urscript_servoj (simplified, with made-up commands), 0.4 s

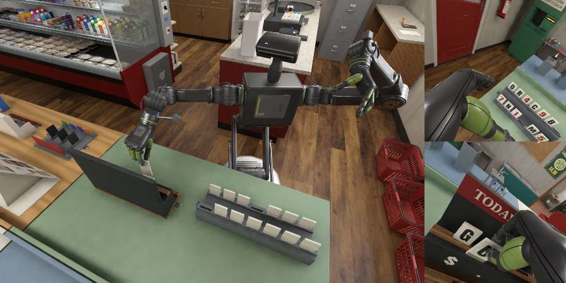R joints 116 83 -88 92 66 -75 32, 491 -558 207, 22 -10 -97, 88 -42 24, 0, tips 16 37 124, 17 54 125, 7 45 63, -10 43 56, -22 42 51. L joints 119 53 -50 120 89 -99 126, 376 144 399, 41 -73 -55, -83 -55 10, 96, tips 15 12 123, 21 -106 124, 4 -106 125, -13 -107 122, -28 -104 102. Torso joints 310. Base. Camera 959 -305 787, -70 0 -71, -1 100 0
right: servoj([2.0250, 1.4459, -1.5331, 1.5991, 1.1606, -1.3018, 0.5625])
right: rq_move(255)
right: set_thumb([0.016, 0.037, 0.124])
right: set_index([0.017, 0.054, 0.125])
right: set_middle([0.007, 0.045, 0.063])
right: set_ring([-0.010, 0.043, 0.056])
right: set_little([-0.022, 0.042, 0.051])
left: servoj([2.0751, 0.9212, -0.8765, 2.1024, 1.5502, -1.7217, 2.2078])
left: rq_move(0)
left: set_thumb([0.015, 0.012, 0.123])
left: set_index([0.021, -0.106, 0.124])
left: set_middle([0.004, -0.106, 0.125])
left: set_ring([-0.013, -0.107, 0.122])
left: set_little([-0.028, -0.104, 0.102])
set_torso([0.310])
set_base([0.000, 0.000, 0.0000])

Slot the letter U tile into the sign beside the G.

right: servoj([2.0489, 1.3241, -1.6121, 1.3368, 1.2404, -1.2814, 0.4356])
right: rq_move(254)
right: set_thumb([0.018, 0.048, 0.120])
right: set_index([0.018, 0.045, 0.122])
right: set_middle([0.007, 0.044, 0.063])
right: set_ring([-0.010, 0.042, 0.056])
right: set_little([-0.021, 0.041, 0.051])
left: servoj([2.0753, 0.9222, -0.8757, 2.1028, 1.5514, -1.7219, 2.2073])
